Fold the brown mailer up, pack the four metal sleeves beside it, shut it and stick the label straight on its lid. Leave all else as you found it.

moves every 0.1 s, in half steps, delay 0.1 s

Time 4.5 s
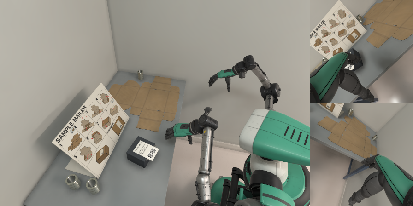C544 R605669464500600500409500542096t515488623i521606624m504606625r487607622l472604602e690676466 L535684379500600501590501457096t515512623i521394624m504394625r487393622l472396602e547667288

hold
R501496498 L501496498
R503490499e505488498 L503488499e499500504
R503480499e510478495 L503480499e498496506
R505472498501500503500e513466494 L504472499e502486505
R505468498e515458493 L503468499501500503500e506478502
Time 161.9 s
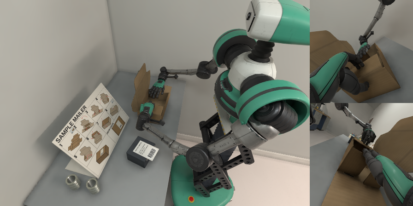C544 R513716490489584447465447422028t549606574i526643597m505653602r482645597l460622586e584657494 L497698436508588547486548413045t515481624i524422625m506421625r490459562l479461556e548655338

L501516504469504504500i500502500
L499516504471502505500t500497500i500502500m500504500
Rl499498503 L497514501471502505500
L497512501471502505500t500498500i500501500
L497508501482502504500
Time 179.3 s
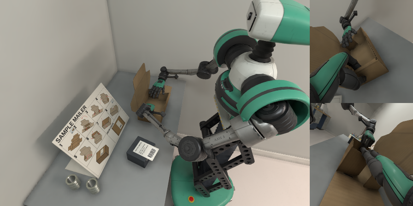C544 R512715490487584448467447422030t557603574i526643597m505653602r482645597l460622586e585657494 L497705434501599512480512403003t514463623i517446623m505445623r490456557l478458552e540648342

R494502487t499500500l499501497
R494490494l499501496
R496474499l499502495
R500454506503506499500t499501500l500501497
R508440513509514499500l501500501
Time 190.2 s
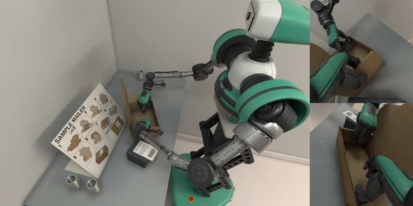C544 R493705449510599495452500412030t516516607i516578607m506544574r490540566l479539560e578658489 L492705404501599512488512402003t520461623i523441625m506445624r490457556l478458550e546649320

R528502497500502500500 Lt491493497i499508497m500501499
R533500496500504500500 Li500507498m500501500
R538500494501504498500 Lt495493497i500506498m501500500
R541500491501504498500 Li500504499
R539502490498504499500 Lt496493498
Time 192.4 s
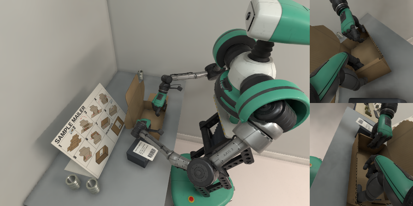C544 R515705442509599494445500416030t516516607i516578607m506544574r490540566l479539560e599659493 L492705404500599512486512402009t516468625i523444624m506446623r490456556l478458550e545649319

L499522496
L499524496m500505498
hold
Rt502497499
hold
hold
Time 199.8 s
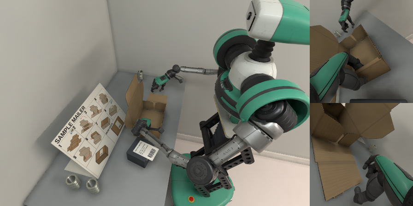C544 R507712501466594499420471447036t515512612i515582613m506544574r490540566l479539560e617658490 L491705404499600508486507401005t516467624i523447623m506447623r490456555l478458551e545648321

hold
R496502501
hold
hold
R496504505
R496506507
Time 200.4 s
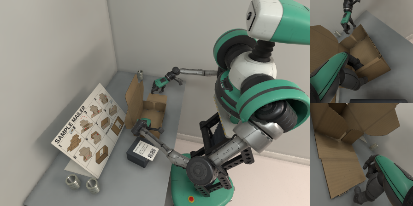C544 R507714501466594500420471447036t515512612i515582613m506544574r490540566l479539560e617658490 L491705404499600508486508401005t516467624i523447623m506447623r490456555l478458551e545648321

R496508507
R497510503
R496510501
R496510501
R496510501
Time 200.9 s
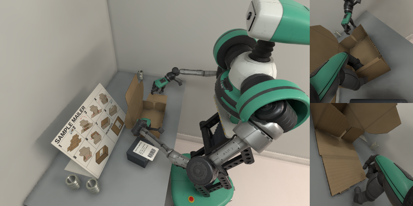C544 R507715502466594500420471447036t515512612i515582613m506544574r490540566l479539560e616659489 L491705404499600508486508401005t516467624i523447623m506447623r490456555l478458551e545648321

R496510501
R497502501
R498500499500500500500
hold
R496502501
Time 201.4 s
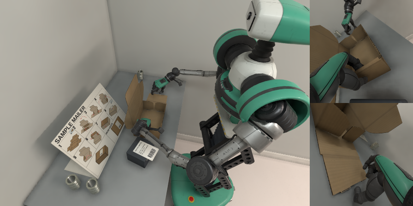C544 R507716502466594500420471447036t515512612i515582613m506544574r490540566l479539560e616659489 L491705404499600508486508401005t516467624i523447623m506447623r490456555l478458551e545648321

hold
hold
R496504501
R496506501
hold
R498506499t500499500
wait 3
R495506496
R494504492
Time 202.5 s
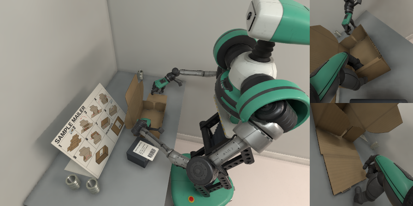C544 R507716502466594500420471447036t514512611i515582613m506544574r490540566l479539560e616659489 L491705404499600508486508401005t516467624i523447623m506447623r490456555l478458551e544648321

R495504490500500500500
R495506490t501499501
R495506490
R495506490
R495506490t502499501
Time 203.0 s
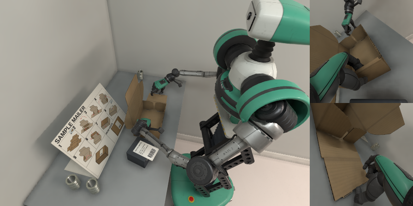C544 R506716500466594501420471447036t514512611i515582613m506544574r490540566l479539560e616659488 L491705404499600508486508401005t516467624i523447623m506447623r490456555l478458551e544648321

R496502501t503499501
R497504503t504499501
Rt504499501
Rt503499500 L501526498499498496500
hold
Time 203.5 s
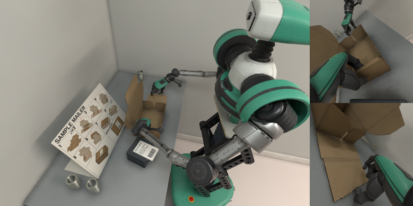C544 R506716500466594501420471447036t514511612i515582613m506544574r490540566l479539560e616659489 L491705404499600508486508401005t516467624i523447623m506447623r490456555l478458551e545648321

Rt504499500
hold
R497506497
R496506494
hold
R498504495t504500501
R498502495
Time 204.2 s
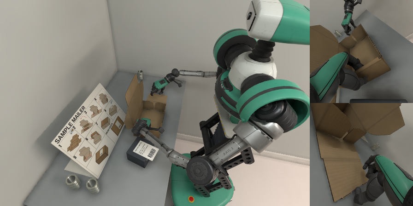C544 R506716499466594501420471447037t514511611i515582613m506544574r490540566l479539560e616659488 L491706405498600508486507401005t516467624i523447623m506447623r490456555l478458551e545648320

R498500495t505500501
R496498494
R496496494t506501500
R496492494
R496488492t506503499
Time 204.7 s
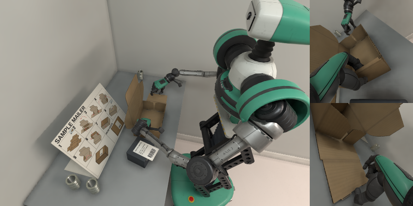C544 R506715499466594501420471447038t514510613i515582613m506544574r490540566l479539560e617659489 L491706405498600507486507401005t516467624i523447623m506447623r490456555l478458551e545648320

R496480488
R495470484
R493464478t506504498
R492464474t507504498
R493476477
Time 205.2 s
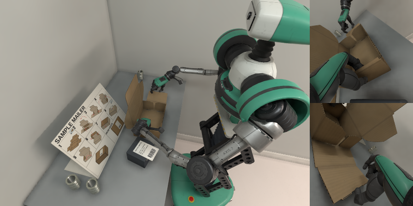C544 R506708497466594501420471447038t514510613i515582613m506544574r490540566l479539560e618658490 L491706405498600507486507401005t516467624i523447623m506447623r490456555l478458551e545648320

R493492483t507504498
hold
Rt507503499
Rt507503499
Rt508503499
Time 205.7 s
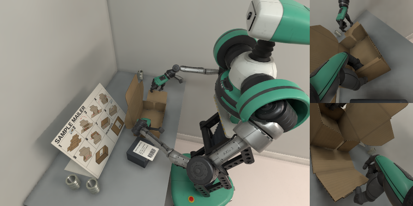C544 R506705495466594501420472446036t514512611i515582613m506544574r490540566l479539560e619657491 L491706405498600507486507401005t516467624i523447623m506447623r490456555l478458551e545648320

R493504485
R491504476t508502500
R490502467
R488500460
R487492458t510503501
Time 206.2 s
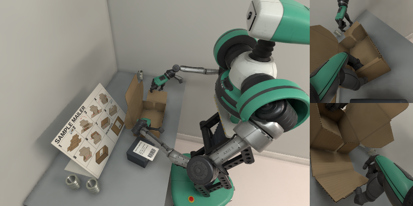C544 R505703492466594502420472446037t512511610i515582613m506544574r490540566l479539560e619657490 L491706404498600507486507401005t516467624i523447623m506447623r490456555l478458551e544648320

R488482456494500500500
R489472458492494499500t512503501
R490464463490486499500 L503526499
R490454463491482497500
R492456455493480496500t503501501
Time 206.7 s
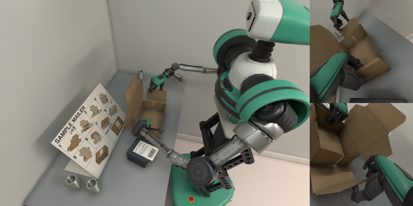C544 R503694483467594495424471442035t523513611i515582613m506544574r490540566l479539560e618657492 L491706404498600508486507401005t516467624i523447623m506447623r490456555l478458551e545648320

R491462446493480496500
R488468441493480496500t501500501
R486472436495482496500t499500500
R485476433497486497500t497500500
R485482432497486497500t496501499
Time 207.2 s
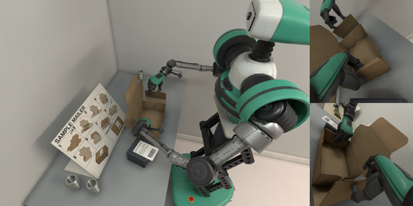C544 R501684465473595485435470430036t522511613i515582613m506544574r490540566l479539560e609656496 L491706404498600507486507401005t516467624i523447623m506447623r490456555l478458551e545648320

R485488432495484496500t495501499
R485498432494482494500t494502499
R487504432492478491500
R489510435494476492500t496501500
R487516439496476494500
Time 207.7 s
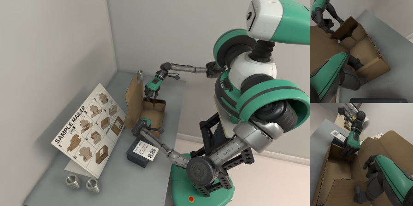C544 R499683448482595477446470421035t515513611i515582613m506544574r490540566l479539560e599657495 L491706404498600507486507401005t516467624i523447623m506447623r490456555l478458551e545648320

R490524444497478497500
R492530451498480499500
R493536466499488502500t501500500
R495542484e499512478
R496532494
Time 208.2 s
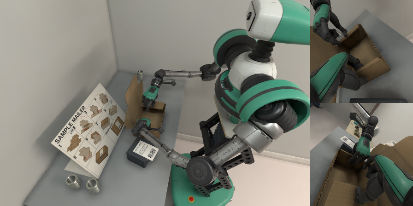C544 R497691435487595473459470414035t513513611i515582613m506544574r490540566l479539560e590660491 L491706404498600507486507401005t516467624i523447623m506447623r490456555l478458551e545648320

Rt502499501
R497504501
hold
Rt502499500
hold
R498486506498500499500
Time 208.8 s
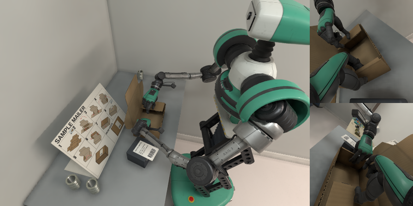C544 R497693434487595473458470414035t514512612i515582613m506544574r490540566l479539560e590661489 L491706404498600507486507401005t516467624i523447623m506447623r490456555l478458551e545648320

R499464510496502499500
R500448519496504501500
R501438528496508501500
R502430543496514501500
R501426558497518501500
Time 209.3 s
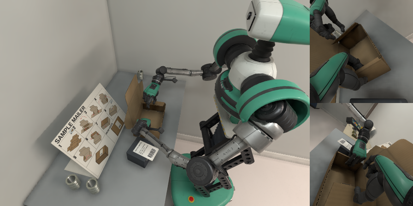C544 R498683438485595471456467416036t516512612i515582613m506544574r490540566l479539560e592659492 L491706404498600507486507401005t516467624i523447623m506447623r490456555l478458551e545648320

R502450545498514499500
R497480520t499500500
hold
hold
hold
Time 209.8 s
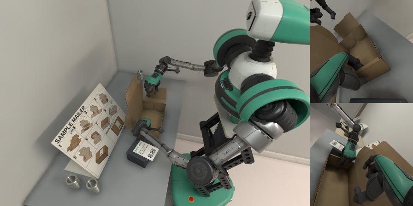C544 R499672446482594471448466421036t515512612i515582613m506544574r490540566l479539560e595656497 L491706404498600507486507401005t516467624i523447623m506447623r490456555l478458551e545648320

hold
Ri500501500
Rt501497505i501505506m500500508
Rt502489511i503514511m499506528
Rt501482511i504516510m499532546
Rt497482506i507517504m500554540
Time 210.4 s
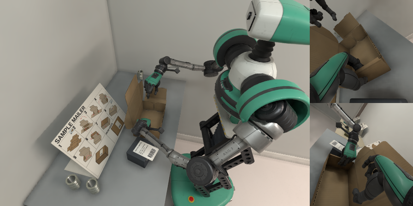C544 R499672446482594471449466421058t517501622i518596624m505550604r490540566l479539560e595656497 L491706404498600507486507401005t516467624i523447623m506447623r490456555l478458551e545648320

Rt501488501i505509501m501550521
Rt499494499m501534504
Ri502501500m501516500
Rm500507500
Rt500499500
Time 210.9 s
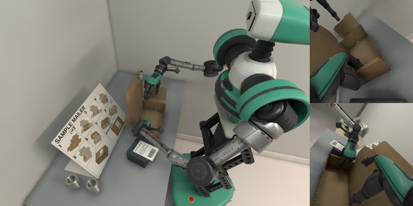C544 R499672446482594471449466421096t515488623i523606624m507606625r490540566l479539560e595656497 L491706404498600507486507401005t516467624i523447623m506447623r490456555l478458551e545648320

hold
hold
R509498530497504501500t500510501i500496501m500495500
R520494558497508503500t500512501i500490501m500490500e547496505
R527494569495510502500t500511501i500488501m500488500
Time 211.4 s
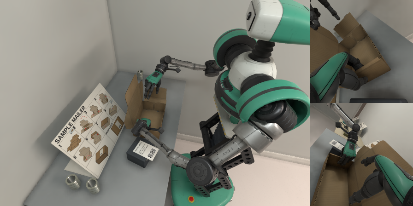C544 R501671450481594471447465423095t515493624i524603625m506603625r490540566l479539560e597656497 L491706404498600508486507401005t516467624i523447623m506447623r490456555l478458551e545648320

R527496569495510502500t500511500i500488500m500488500
R525498568496510501500t500506500i500489500m500489500
R524500565496510501500t500505500i500496500m500495500
R523500563495508502500i500501500m501500500
R520502560494506504500t500510500i500498500m500497500r500500499l500500499
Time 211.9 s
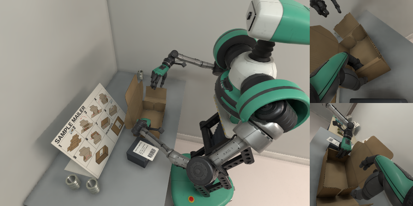C544 R509669470474591469441460430068t515506624i524588626m506588625r490540566l479539560e613654497 L491706404498600508486507401005t516467624i523447623m506447623r490456555l478458551e545648320

R517502556495504502500t500502500i500498500m500498500r500501500
R514504551495502502500t500507500i500497500m500496500r500500499
R512508546494500504500t500497500m500499500r500500501
R508514543494500504500l501500501
R507520542494500504500
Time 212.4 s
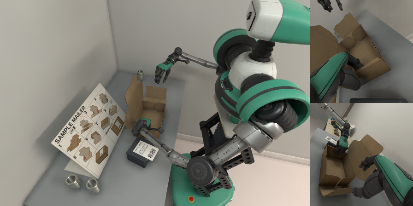C544 R514670482470589465442454433060t515511624i524586626m506585625r490540566l478539559e617655495 L491706404498600508486507401005t516467624i523447623m506447623r490456555l478458551e545648320

R505528540492500504500
R502534537492500504500r500500499
R499538534494500504500
R497540528494500506500
R496540524494500504500
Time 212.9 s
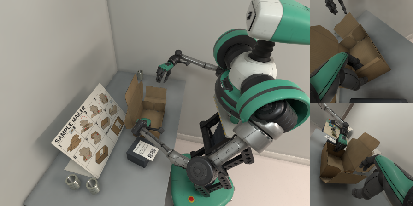C544 R516678491465585460444447436062t515508624i524586626m506585625r490540566l479539560e617656493 L491706404498600508486507401005t516467624i523447623m506447623r490456555l478458551e545648320

R495528515495500502500
hold
hold
hold
R496530501500500500500
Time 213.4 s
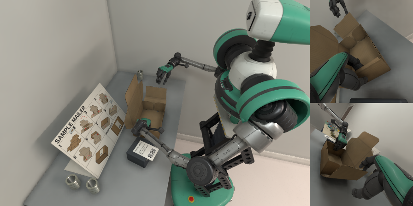C544 R515682494463583457445444438062t515508624i524586626m506585625r490540566l479539560e615658492 L491706404498600508486507401005t516467624i523447623m506447623r490456555l478458551e545648320

R496558501497498501500
R494562498494498504500
R495550496494500504500
R494536487494502506500
R491522478491500508500
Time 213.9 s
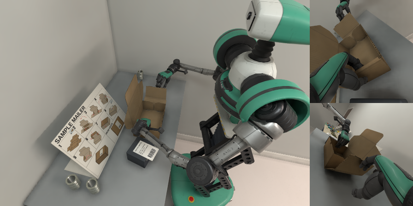C544 R515695492460579454448439440062t515508624i524586626m506585625r490540566l479539560e612661488 L491706404498600507486507401005t516467624i523447623m506447623r490456555l478458551e545648320

R486508466489496507500
R483494458489490509500
R478488452486484510500
R476486447486478510500
R474490447487478508500
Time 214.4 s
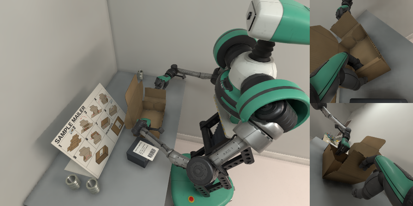C544 R511694480460569440461428443062t515508624i523585626m506585625r490540566l479539560e606664484 L491706404498600507486507401005t516467624i523447623m506447623r490456555l478458551e545648320

R475498445487480508500
R476502445487480506500
R478502448492480504500
R478500452500482500500
R480500453505484498500
